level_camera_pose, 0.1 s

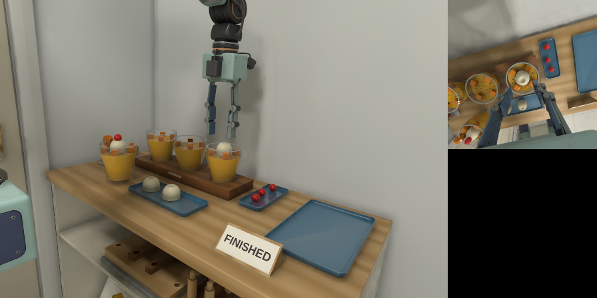R 0 131 722, 0 100 1, 79 1 -61, 54. Base. Camera 298, 1 25 97, 100 -6 0
R500533431500600501579501439054 B500500500

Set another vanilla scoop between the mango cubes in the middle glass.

R492533424499600500579501439054
